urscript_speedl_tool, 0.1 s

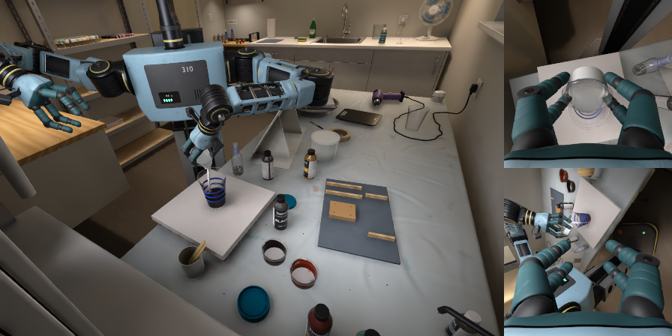R -484 227 603, 70 71 -2, -71 70 2, 48, tips 18 -32 131, 19 32 131, -19 32 131, -19 -32 131. L -181 380 632, -38 84 38, 70 0 72, 45, tips 19 30 131, 19 -32 131, -19 -33 131, -19 32 131. Base. Camera 602, -3 57 82, 100 6 0

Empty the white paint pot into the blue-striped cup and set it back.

speedl(in_tool([0.000, 0.000, 0.000, 0.00, 0.00, 0.00]), a=5) # right
rq_move(146) # right
set_thumb([0.000, 0.000, 0.000]) # right
set_index([0.000, 0.000, 0.000]) # right
set_middle([0.000, 0.000, 0.000]) # right
set_ring([0.000, 0.000, 0.000]) # right
speedl(in_tool([-0.018, 0.001, -0.011, 0.03, 0.68, -0.03]), a=5) # left
rq_move(185) # left
set_thumb([0.000, 0.000, 0.000]) # left
set_index([0.000, 0.000, 0.000]) # left
set_middle([0.000, 0.000, 0.000]) # left
set_ring([0.000, 0.000, 0.000]) # left
set_base([0.000, 0.000, 0.00])
